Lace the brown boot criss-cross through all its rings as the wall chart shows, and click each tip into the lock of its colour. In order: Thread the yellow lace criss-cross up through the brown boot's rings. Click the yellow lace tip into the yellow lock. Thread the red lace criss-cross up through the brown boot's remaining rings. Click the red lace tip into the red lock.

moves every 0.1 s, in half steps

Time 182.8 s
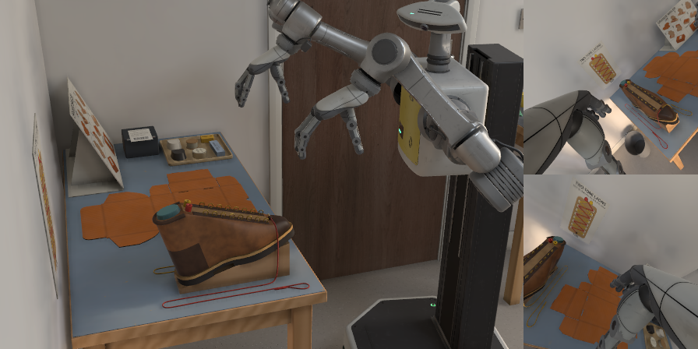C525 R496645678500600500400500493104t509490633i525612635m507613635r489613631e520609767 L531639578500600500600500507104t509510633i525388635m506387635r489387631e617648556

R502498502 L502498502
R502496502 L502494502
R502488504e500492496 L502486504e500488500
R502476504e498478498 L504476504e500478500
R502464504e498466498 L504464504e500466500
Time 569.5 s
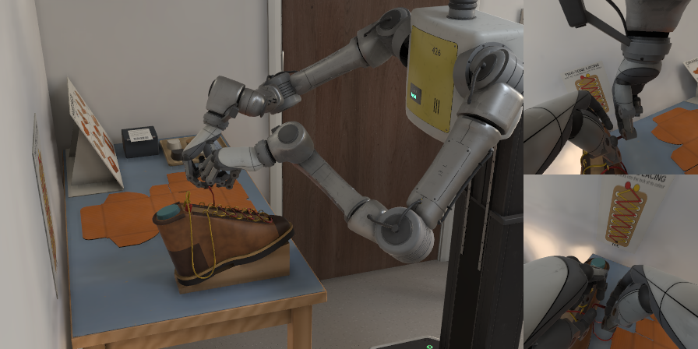C525 R461681623526593475405519474000t518544623i520557624m507548570r489546561e509653721 L465678617452585523587543525004t517464622i519435624m507453580r489456572e570678554

L496518504504496500500e500506510
L494520504504494502500e502506512
L494518504504496502500
hold
hold
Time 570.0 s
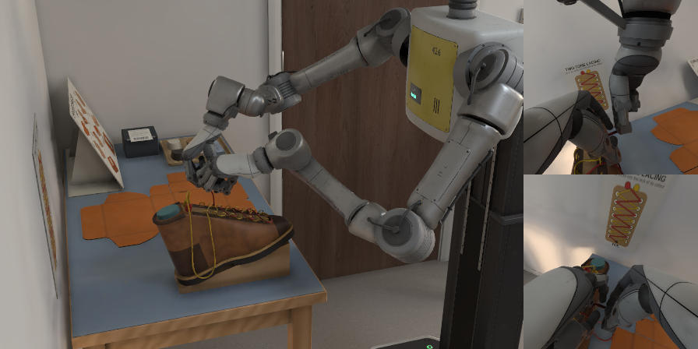C525 R461681623526593475405519474000t518544623i520557624m507548570r489546561e509653721 L463682618451584524586542529004t517464622i519435624m507453580r489456572e571680557

hold
L502498498
Lt500498500i500501500
Lt501495500i500505500
hold
Lt501495500i501505500
Lt501495500i501505500
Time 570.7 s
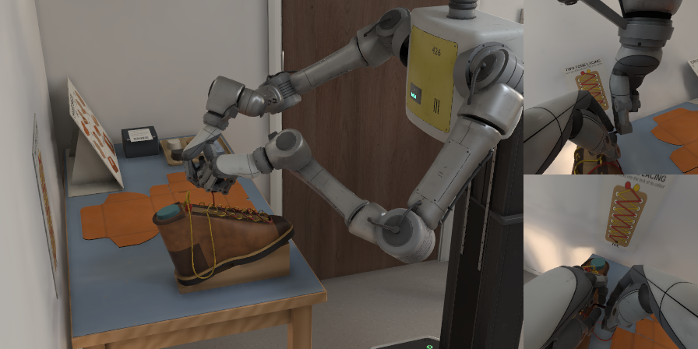C525 R461681623526593475405519474000t518544623i520557624m507548570r489546561e509653721 L463682618451584524586542529000t518459622i519439624m507453580r489456572e571680556

Lt501495500i501505500
Lt500499499i500501499
Lt500497498i500504497m500500498r500500498
Lt500496498m500500497r500500497
Lm500500496r500500497
Lt501495498i501504498m500500497r500500497
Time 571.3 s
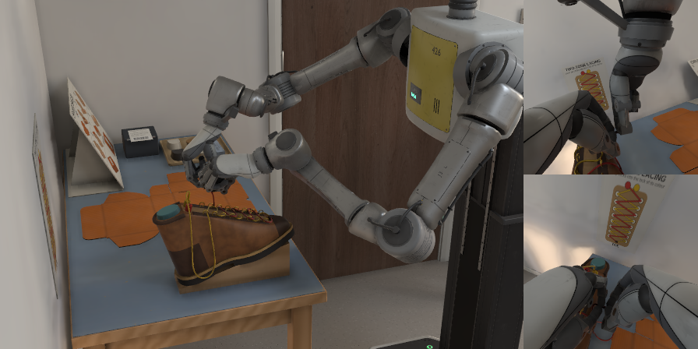C525 R461681623526593475405519474000t518544623i520557624m507548570r489546561e509653721 L463682618451584524586542529000t518457622i519442623m507453578r489456569e571680556

Rt502505498i500496498r500500501 Lm500500497r500500497
Rt501502499i500499499 Lt500496499i500503499m500500497r500500497
Rt500499500i500501500r500500499 Lt500496499m500500497r500500497
Rr500500499 Lt500496499m500500497r500499497
Rt500498500i500501500 Lm500499497
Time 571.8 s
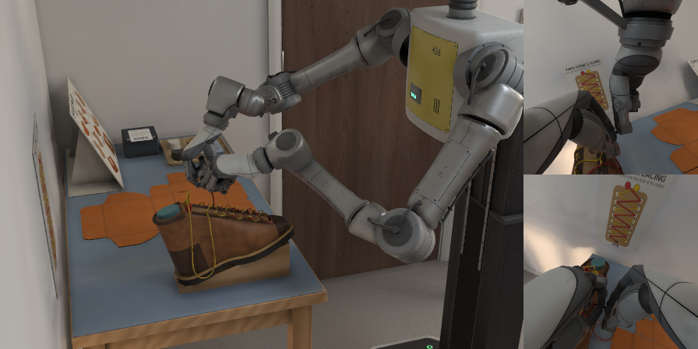C525 R461681623526593475405519474000t518543623i520558624m507548570r489546561e509653721 L463682618451584524586542529000t518457622i519442623m507453572r489456564e571680556

Ri500502500
Rt500497500i500504500
Rt499494500i499506500m500499503r500499503
Rt499494499i499506500m500499506r500499506
Rm499500507r500498507
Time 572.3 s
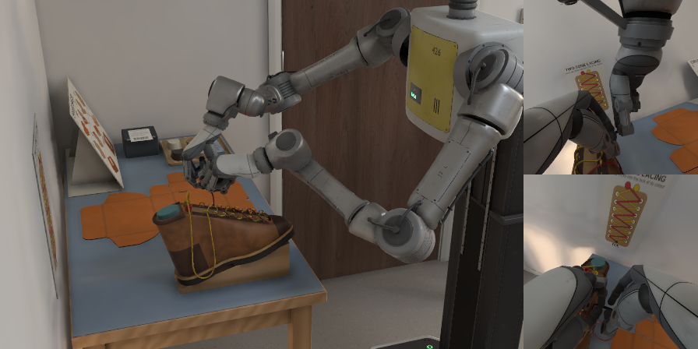C525 R461681623526593475405519474002t517537623i519564624m507547573r489545564e509653721 L463682618451584524586542529000t518457622i519442623m507452570r489455563e571680556

Rt500499499m499500506r500499506
Rm500500502 Lt500495498r500499500
Rm500500502r500500502
Rm500500502
R502496500r500500501
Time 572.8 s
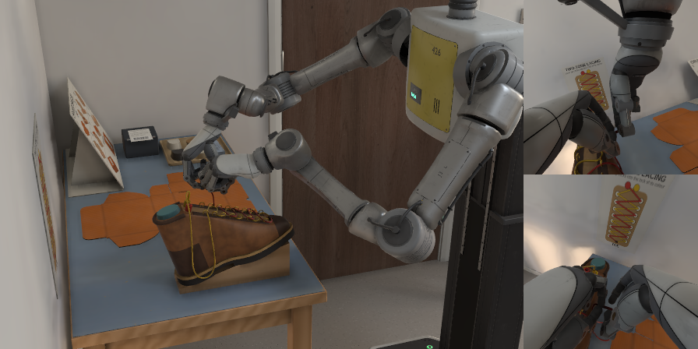C525 R461681623526593475405519474004t517536622i519566624m507547579r489543571e509653721 L463682618451584524586542529000t519456622i519442623m507452570r489455563e571680556

R498484500 L506498488500500494500
R498472498498500502500 L509498474498500488500
R505478476494500510500 L513498452496500482500
R517492452490500518500 L518500433495500478500
R524502431489498524500 L526502415498500484500e516476434
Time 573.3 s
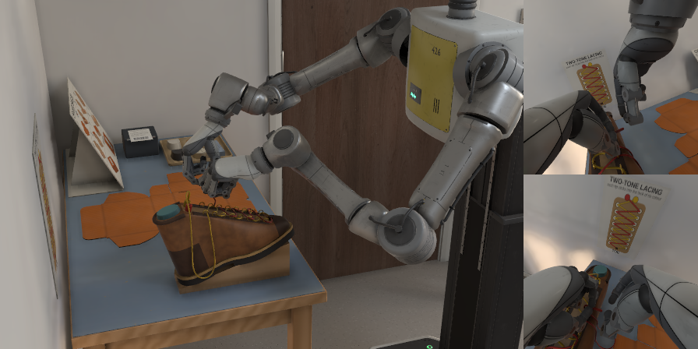C525 R461678618519594471404511473004t517536622i519566624m507547580r489544571e509654719 L465682609461589522590533528000t519456622i519442623m507452570r489454563e571677550

R526506425487498526500e513534462 L529502403
R524518435491500520500e515532464 L531508399
R519530455494500512500 L531516403498502504500
R509534474496500506500 L530526405496500510500
R504526488 L528532409496500514500t500495497i501505498r500500499
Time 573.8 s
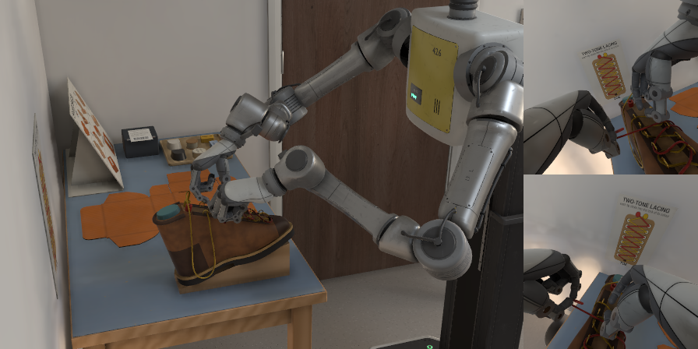C525 R465683603506594465404495472004t517536622i519566624m507547580r489544571e513662711 L473686583460589521590534527000t519456622i519442623m507452570r489454563e586675532

R502514498 L524534425496500514500t500494497i501506497m500500499r500499498
L517526452494500514500t500493497i501507497m500500498
R502498502 L496506510t501492497i502508496e504514516
L480488563t501491497i502509496e459514539
L472482581t501490496i502509495m500500499r499500499e445514547
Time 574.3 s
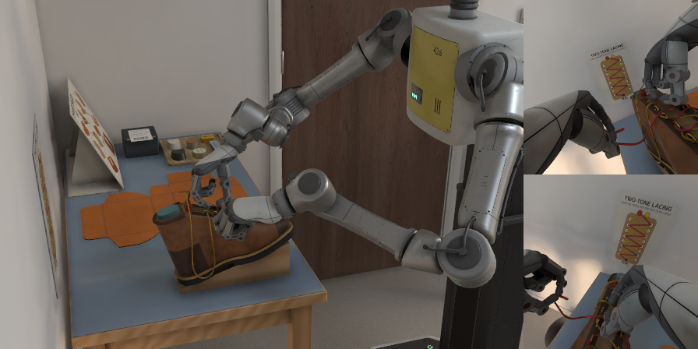C525 R465685603505593465404495472004t517536622i519566624m507547580r489544571e514663710 L474690578453586519587542526000t519456622i520443624m507452569r489454561e594678532

L478484571t500493497i500506497e451510541
L485488548t500496498i500504498e467506531
L493494534500500502500t500496498m500500501r500500501e477504525
L495498526t500496498m500500502
L495500522t500496498r501501502
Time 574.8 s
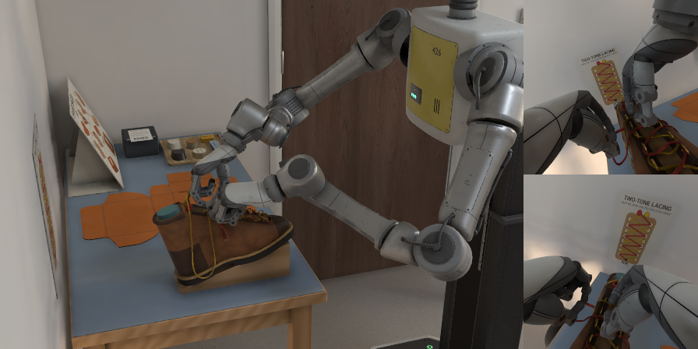C525 R465685603505593465404495472004t517536622i519566624m507547580r489544571e514663710 L469688590452586519587543526000t519456622i520443624m507452569r489454561e586680540

hold
L500498506
hold
hold
L500498506
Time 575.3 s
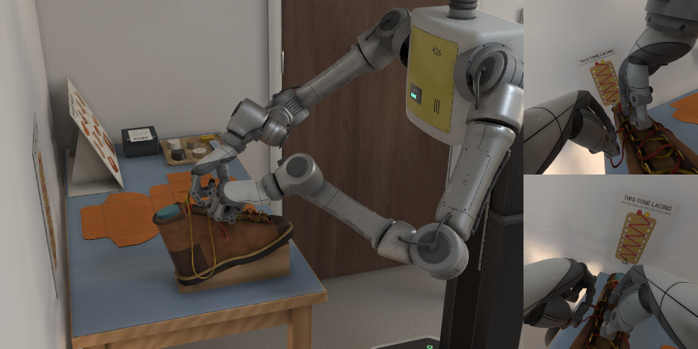C525 R465685603505593465404495472004t517536622i519566624m507547580r489544571e514663710 L469688592452586519587543526000t518456622i520443624m507452570r489455562e585681541

L496498514498500498500
R502504500 L496498518
R502508498 L496498518
R504510498500500498500 L498498516
R504510498 L498498516
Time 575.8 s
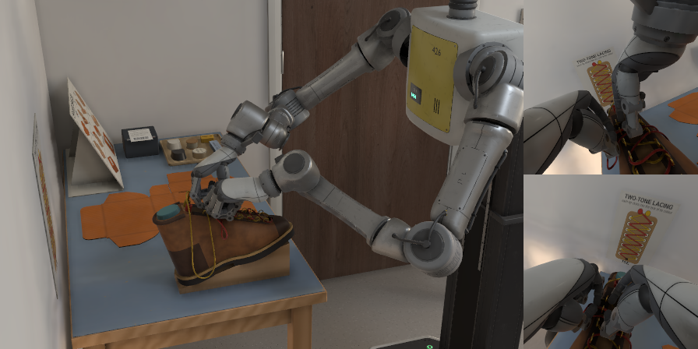C525 R465687602506593465404495472004t517536622i519566624m507547580r489544571e514663710 L467688596453586518587542526000t518456622i520443624m507452570r489455562e583681544

R504510498500500498500
R502508498
Ri499500500
hold
hold
R502502500t500503500i500498501
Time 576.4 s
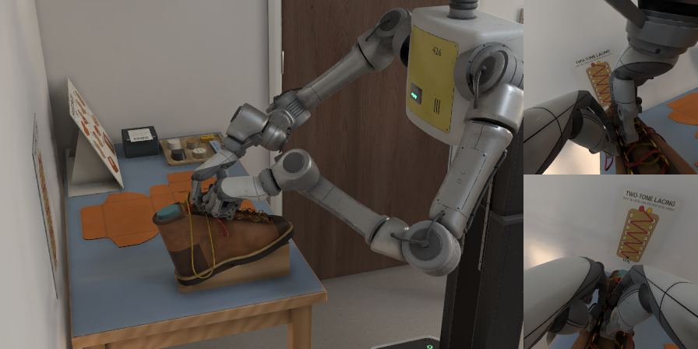C525 R465688602507593464404496472003t517536622i519564623m507547580r489544571e515664709 L467688597453586518587542526000t518456622i520443624m507452570r489455562e582681545

Rt501504500i500497501
Rt501504500i500497501
Rt500504500i500497501
Rt500504500i500497501
Rt501504500i501496501
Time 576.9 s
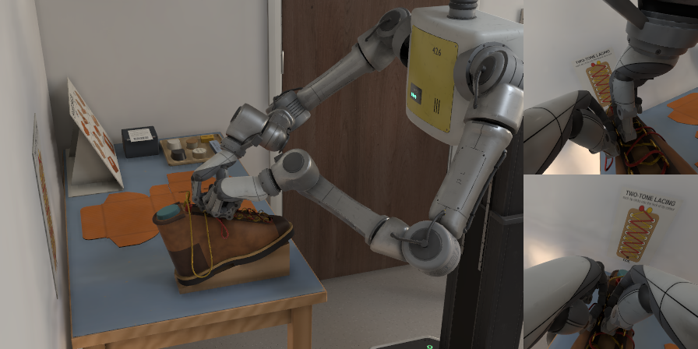C525 R465688602507593465404496472000t518542622i519558623m507547580r489544571e515664709 L467688597453586518587542526000t518456622i520443624m507452570r489455562e582681545

Rt501504500i501496500
Rt500502499i500499499
Rt501507497i501495497m500500498r500500498
Rt501508497i501494497m500500496r500500497
Rt501509497i501493497r500500497
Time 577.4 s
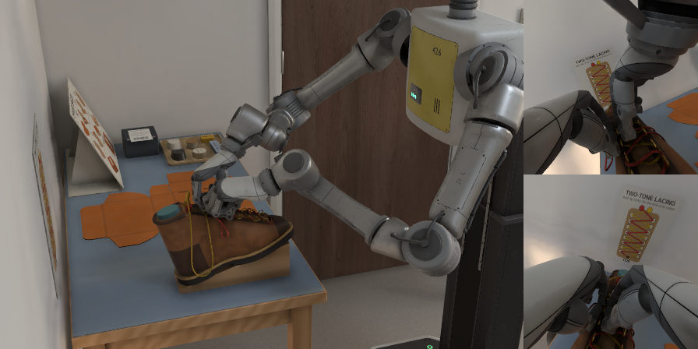C525 R465689602507593465404496472000t518542623i520557623m507547579r489544570e515664709 L467688597453586518587542526000t518457622i520443624m507452570r489455562e582681545

Rt501510497i501492497m500500497r500500497
Rt501510496i501491496m500500497r500500497
Rt501511495m500500497r500500497
Rt501512495i501490495m500500497r500501497
Rt501512495i502490495m500500497r500501497 Lm500500501
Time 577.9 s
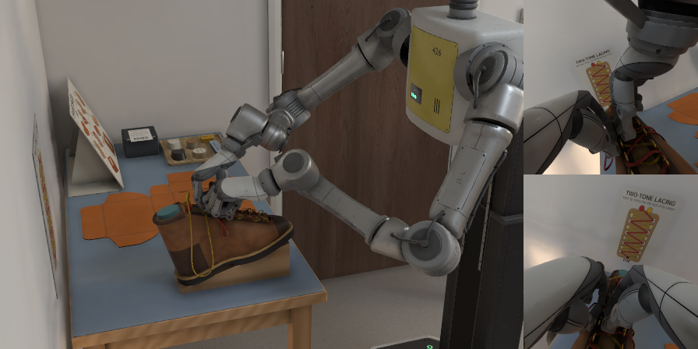C525 R465688602507593465404496472000t518543623i519557624m507547573r489544565e515664709 L467688597453586518587542526000t518457622i520443624m507452570r489455562e582681545

Lt500499499i500501499m500501503r500501503
Rt501512495m500500497r500501497 Lt499504500i499495500m500500505r500501506
Lt499507500i499492500m500501507r500502507
Lt499507500m500500505r500501506
Rt502512495m500501498r500501499
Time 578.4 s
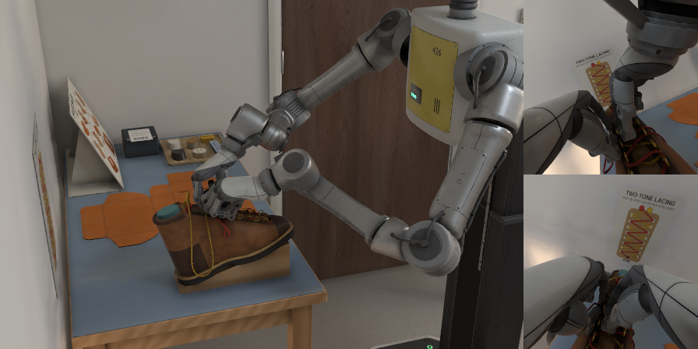C525 R465688602507593465404496472000t518543623i520557624m507547569r489545561e515664709 L467688597453586518587542526002t518462622i519436624m507453577r490457570e582681545

Lm499500502
Lm499500502
L504494500m500500502
R502500506504502502500 L510482498
R500498512508502506500 L516472498502500502500m500500501
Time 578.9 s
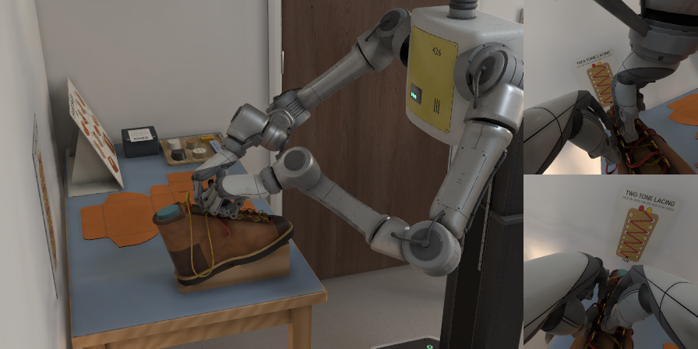C525 R465689603506594466404496473000t518543623i520557624m507548567r489546560e514664709 L468686597453586518587542526004t517464622i519435624m507453580r489457571e582681545

R498496518508502504500 L512474502506500502500
R497496522506500500500t501509496i501493496 L506484506512502504500
R496494518510502500500t501507497i501495497m500500501 L500492510514502504500
R500490510516502502500m500500502r500500501 L500496512514504504500e504504500
R502488502522502503500t501507497i501494497r500500502 L500496510514504504500e504504500
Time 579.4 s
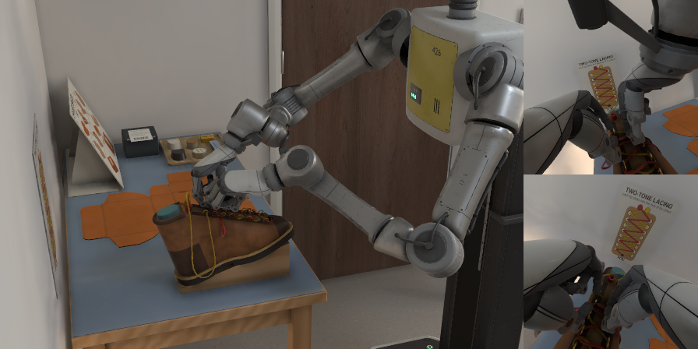C525 R464687607504597476404497474000t518543623i520557624m507548569r489546561e513661710 L469683599451583528586542528004t517464622i519435624m507453580r489457571e584682544

R502486502524502503500t501507497 L500498508514502506500e506506504
R500484506520502501500t501507497 L498498510514502506500e506506508
R500486510514502500500i501495498 L498498512512504504500e506506510
Rm500500501r500499500 L498496510512502504500e504506510
Rt501506498 L500498508510502504500e504506508
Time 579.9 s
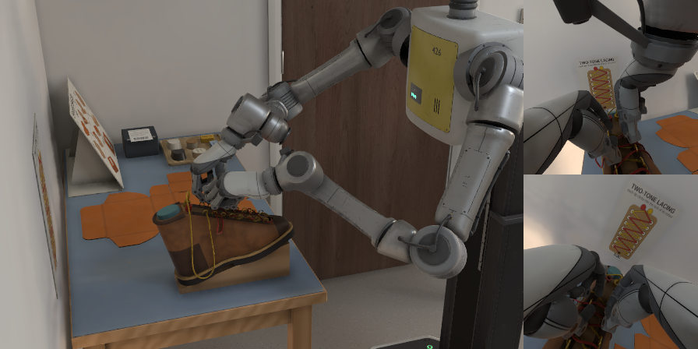C525 R464685609503599489403500475000t518543623i520557624m507548570r489546562e509656706 L468683602449577539585541532004t517464622i519435624m507453580r489457571e586684546

hold
L502498502
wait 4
L502498502
hold
L502498502
hold
hold
L496506506
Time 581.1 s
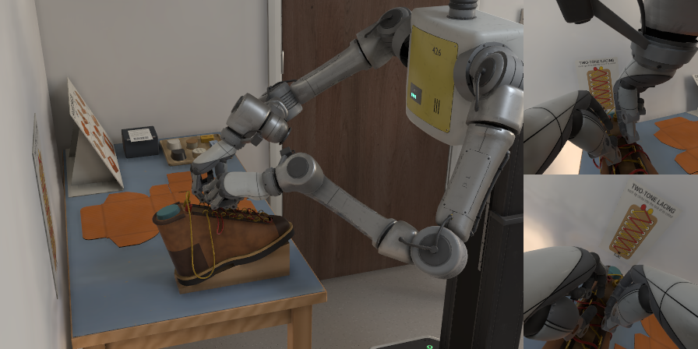C525 R464685609503599489403500475000t518544623i520557624m507548570r489545562e509656705 L468683602449576540585541532004t517464622i519435624m507453580r489457571e587684546

L492514508502502500500
L490518510502504502500
L492516508
L496510504
L500502502
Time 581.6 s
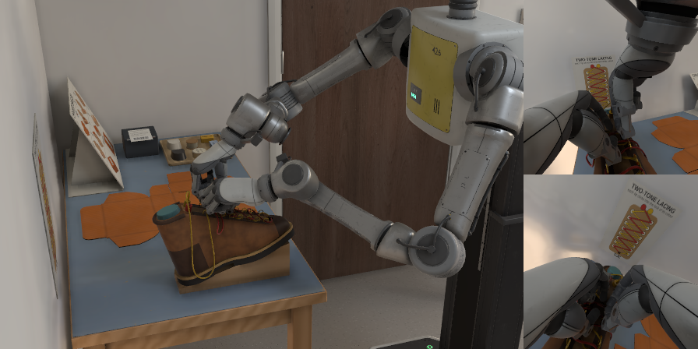C525 R464685609503599489403500475000t518544623i520557624m507548570r489545562e509656705 L465687604449575541586541530004t517464622i519435624m507453580r489457571e586686549

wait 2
Lt500499500i500502500
Lt500496500i500505500
hold
Lt501496500i501505500
Lt501495500i501505500
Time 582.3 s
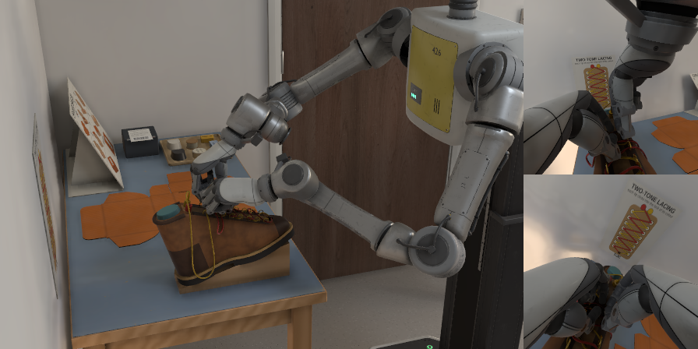C525 R464685609503599489403500475000t518544623i520557624m507548570r489545562e509656705 L465687604449575541586542531000t518460622i519440624m507453580r489457571e586686549

Li501505500
Lt501496500i500504499
Lt500499500i500502499
Lt500496498i500505497m500500499r500500498
Lt500494497i501506496m500500496r500500497
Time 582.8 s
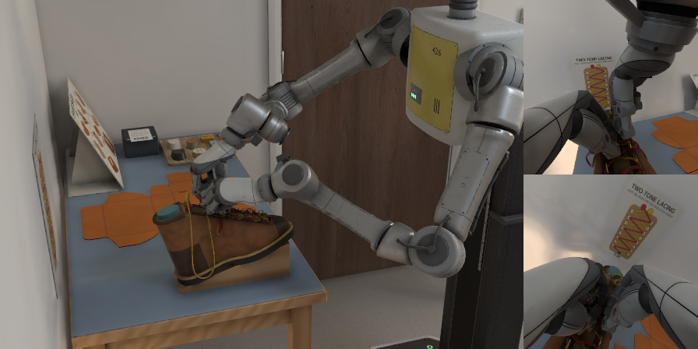C525 R464685609503599489403500475000t518543623i520557624m507548570r489545562e509656705 L465687604449575541586542531000t518457622i519443624m507453579r490456570e586686549

Lt501493497i502508496r500500497
Rt501504498i501496498 Lt501492497m500500497r500500497
Rt500502499i500499499 Lt501492497m500500497r500500497
Rt500500499i500501500 Lt500495498i500506497m500500497r500500497
Rt500499500 Lt500496498i500505498m500500497r500500497
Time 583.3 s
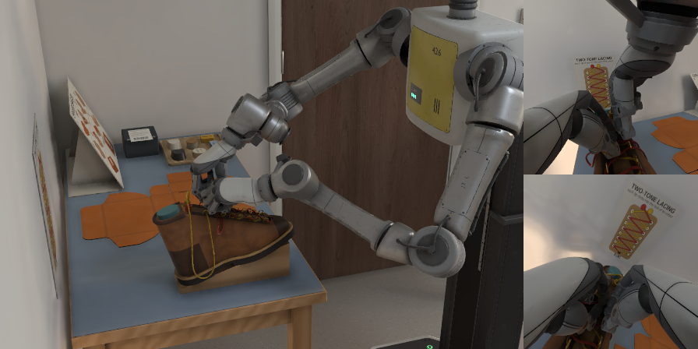C525 R464685609503599489403500475000t518543623i520557624m507548570r489545562e509656705 L465687604449575541586541531000t518457622i520443624m507453574r490456565e586686549

Ri500502500 Lt500496498m500500497r500499497
Rt500499500
Rt499497500i499503500 Li500504498m500499498r500499499
Rt499493499i499506500m500500502r500499503
Rt499494499i499506500m500499505r500499505
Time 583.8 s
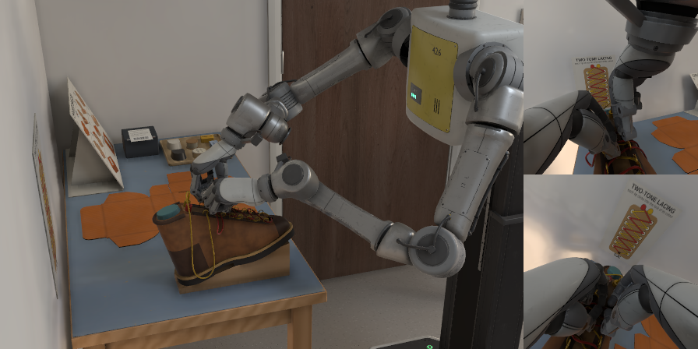C525 R464685609503599489403500475002t517537623i519563624m507548571r489545564e509656705 L465687604449575541586542531000t518457622i519444624m507452570r489455563e586686549

Rt500497499m500500505r500499506
Rm500501504r500499505
Rm500500502r500499504
Rm500500502
Rm500500502
R502496502m499500502r500500501
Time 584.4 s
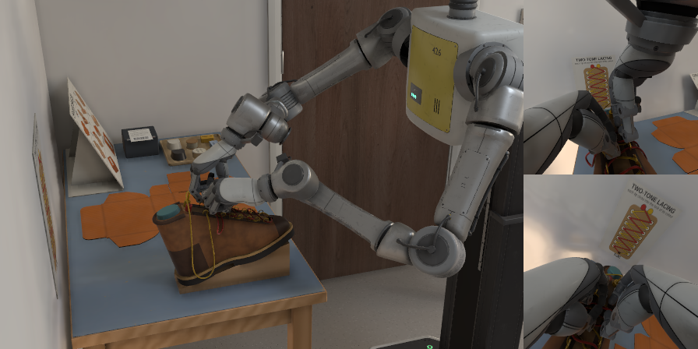C525 R464685609503599489403500475004t517536622i519565624m507548577r489543571e509656705 L465687604449575541586542531000t518457622i519444624m507452570r490455563e586686549

R500486504498500500500m499500502
R494476508494500498500i500501499m500500502
R486482512484498498500m500500502 L498496500496500496500
R480496517476496499500m500499501e509510542 L494496498490498492500
R476504519474496499500i500499500 L488496498484496488500
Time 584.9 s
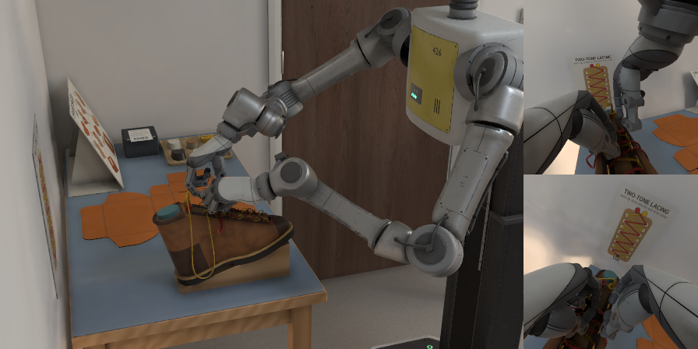C525 R461682610504598479404498474005t517536622i519566623m507547580r489543571e509657711 L465686604451578539587540530000t518457622i519444624m507452570r490455563e584684548

R478504517474496499500 L486498496480494487500
R484504512480498499500 L484496496480494487500
R490502508486498498500 L486496496482496486500
L490496496486496490500
L496496496490498492500e474480499
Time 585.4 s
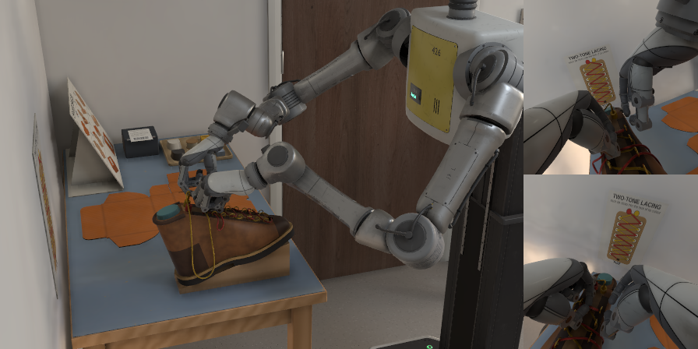C525 R457683612506593464404495472004t517536622i519565623m507547580r489543571e513660718 L461687602458588523589535527000t518457622i519444624m507452570r490455563e574678548

hold
hold
L502498500
hold
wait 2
L502498502498496504500
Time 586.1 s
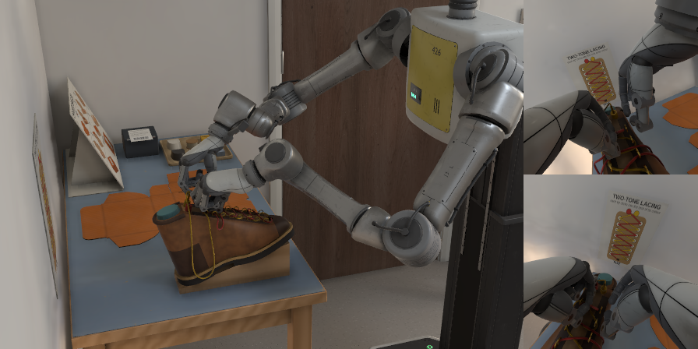C525 R457683612506593464404495472004t517536622i519565623m507547580r489543571e513660718 L460687602460589521590534527000t518457622i519444624m507452570r489455563e573677548

L500496504496492510500
R502502500498498500500 L500496508494492512500
R504508498496498498500 L502498510492492510500t501495498i501505498r500499500
R504512496494496498500 L502498514492494508500
R504512496494496498500 L500498518492496508500r499499499
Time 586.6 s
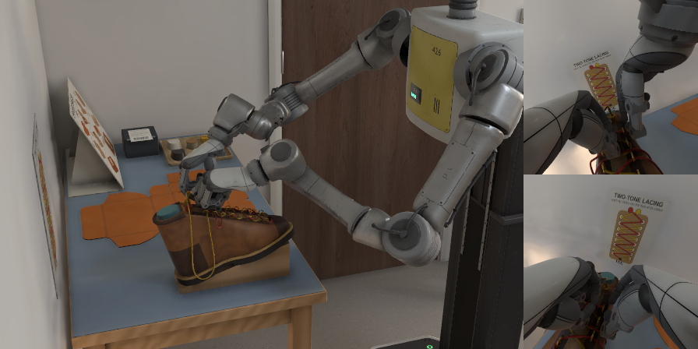C525 R458685612508592462405496470004t517536622i519565623m507547580r489543571e514661718 L460686604451586513585544530000t518457623i520444624m507452570r489454563e574680553

R502510496494496498500 L498498518494498508500
R502508498496498498500 L500500518496500508500
R504504498498498498500
L502498502r500500501
Ri500500501
hold
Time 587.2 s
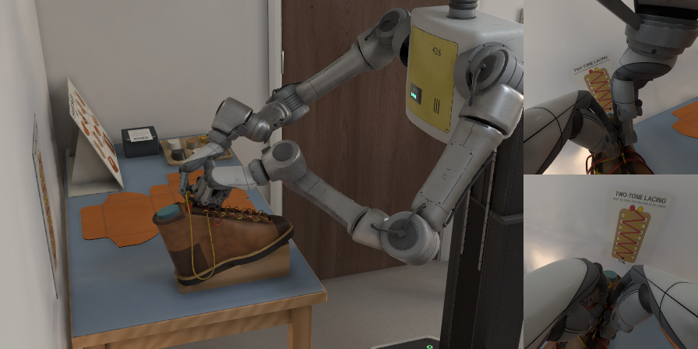C525 R458687611510591460405496468004t517536622i519565623m507547580r489543571e514662719 L459686606447584511583548529000t518457623i520444624m507452570r489454562e574682556

hold
Ri499501500
R502500500
L502498498
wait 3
Rt500503500i500497500
Rt501505500i501496500
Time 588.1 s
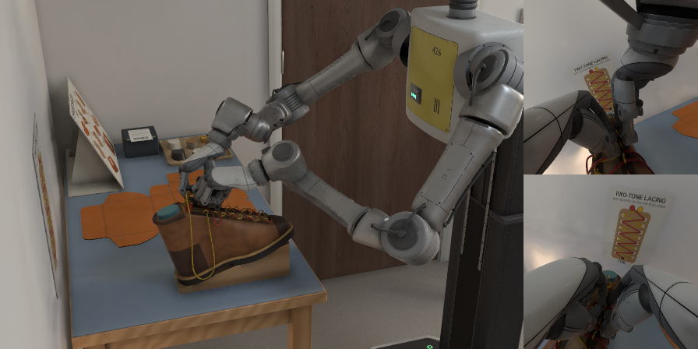C525 R458687611510591460405496468002t517537622i519564623m507547580r489543571e514662719 L459686606447584511583548529000t518457623i520444624m507452570r489454563e574682556

hold
Rt501505500i501496500
Rt501505500i500496500
Rt501505500i500496500
Rt500501500i499500500
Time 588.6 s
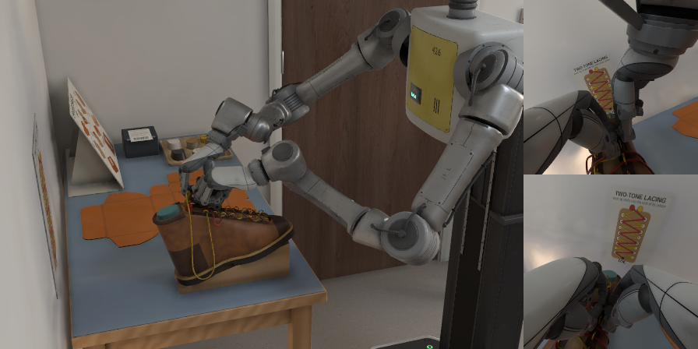C525 R458687611510591460405496468000t518544623i519559624m507547580r489543571e514662719 L459686606447584511583548529000t518457623i520444624m507452570r489454563e574682556

Rt500503498i500497498r500500499
Rt500504498i501495497m500500497r500500497
hold
Rt500505498i501495498m500500497r500500497
Rt500506498i501495498m500500497r500500497
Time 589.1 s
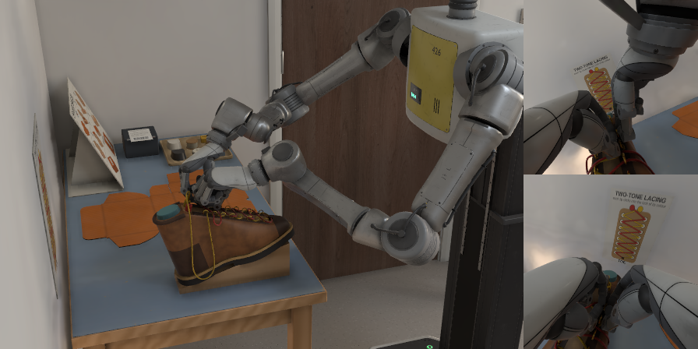C525 R458687611510591460405496468000t519544622i520559623m507547576r489543568e514662719 L459686606447584511583548530000t518457623i520444624m507452570r489454563e574682556

Rt500507497i501494497m500500497r500500497
Rt500507497i501493497m500500497r500501497
Rt500508497m500500497r500501497
Rt500509496i501492496m500500497 Lt500496498i500503498m500500501r501501501
Rt501510496i502491496m500500497r500501498 Lt500500499i500498499m500502504r501502504
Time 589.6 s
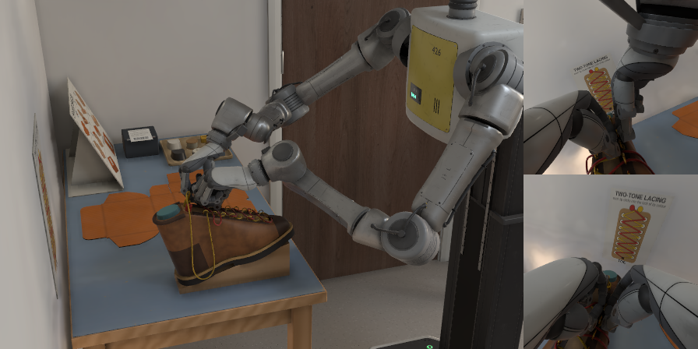C525 R458687611510591460405496468000t519544622i519558623m507547572r489544563e514662719 L459686606447584511583548529000t518458623i520444624m507452570r489454563e574682556

Rt501510496m500501497r500501498 Lt499505500i499493500m500500505r500501506
Rt501510496r500501498 Lt499506500i499491500m500500507r500501506
Rt501510496m500501498r500501498 Lt499506500m500500505r500501505
Rt500506497i500494496 Lt500503500m500501504
Rt500504498i500496498 Lt500501500m500500502
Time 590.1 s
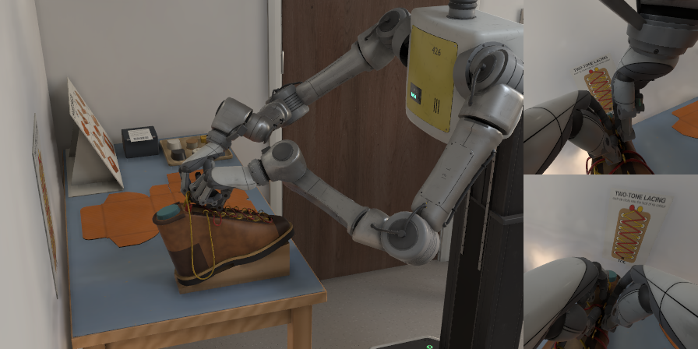C525 R458687611510591460405496468000t519544622i520559624m507548568r489546560e514662719 L459686606447584511583548529004t517464622i519435623m507453579r489457571e574682556

Rt500504498i500496498m500500501r500500501
Rt500504498
Rt500504498m500500502r500500502
R502498500502502502500 L508490498e496494490
R502496500506504504500 L518474494
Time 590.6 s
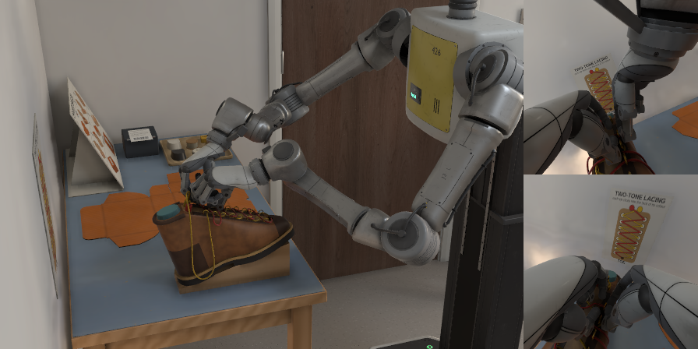C525 R458687611509591460405496469000t519544622i520558624m507548570r489546562e514662718 L460686606447584511583548530004t517464622i519434623m507453580r489457572e574681555

R502496500510506506500 L526466481506502494500
R502496502512506506500 L531468465514506484500
R500496508512506506500 L535472449519508475500
R498496516 L535474443521508473500
R495496526 L533478445521508473500e508462434
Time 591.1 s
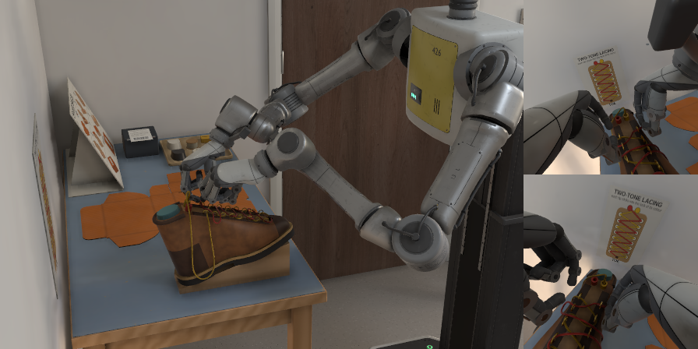C525 R457687614504595468404495473000t519544622i520558624m507548570r489546562e513661717 L468678595463589526591529530004t517464622i519434623m507453580r489457572e576677544

R493494534 L531480451519508475500
R493488542502500500500 L525482461515508480500
R491480550 L517488474512506484500
R488466560504502500500e491468544 L510492484
R486450568510502500500 L506494494502500496500
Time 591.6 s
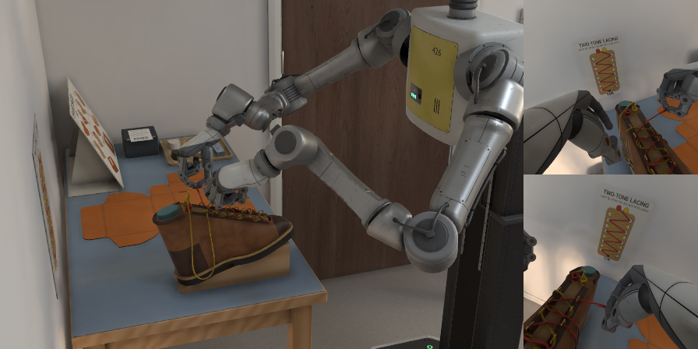C525 R454683625503595469404495473000t519544622i520558624m507548570r489546562e513658727 L473675588477590537595513528004t517464622i519434623m507453580r489457572e578670533

R482434574512500502500t500505498
R480428579514500502500t500506498i501495498r500500499
R480426583516500500500t500507497i501494497m500500499
R482426582516502500500t500508497i501493496r500500498
R480424583516502502500t500509496i501492495m500501498
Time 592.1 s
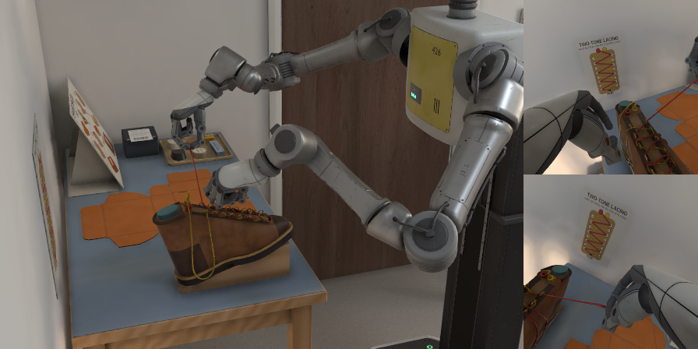C525 R448664648502598483403497474000t519544622i520558624m507548569r489546561e510642740 L473675588477590537595512528004t517464622i519434623m507453580r489457572e578670533

R480426581514500502500t501510496i502491495
R480426581514500500500t501510496i502491495r500501500
R480428583516502500500t500508497i501492496
R482430576514502500500t500509496i500491495e499436532
R486440566510500500500t501508497i501492496
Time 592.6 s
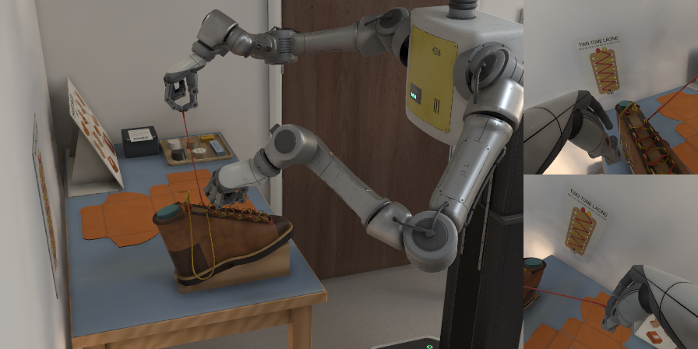C525 R443646670501600495403500475000t519544623i519559624m507549568r489547561e510626751 L473675588478590537595512528004t517464622i519434623m507453580r489457572e578670533

R488450558506500502500t500507497i501493497
R489458548504500502500t500504498i501496498
R491464544504500500500t500504498m500499501r500499501
R491464542t500504498m500499502
R491466542t500504498r500499501
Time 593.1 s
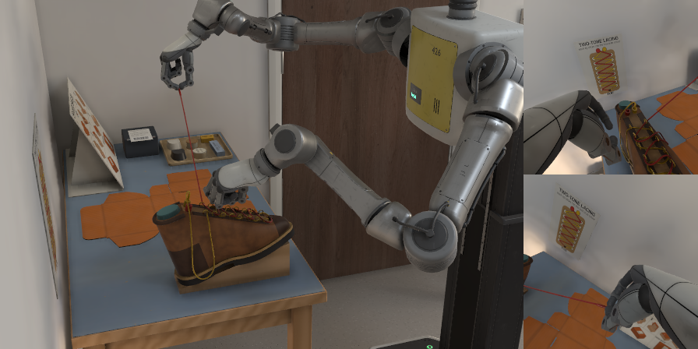C525 R439636683501600498403500474000t519544623i520558624m507548569r489546561e513618758 L473675588477590537595512528004t517464622i519434623m507453580r489457572e578670533

R491466542
R493466544
R491466544
R493468540
R495474532
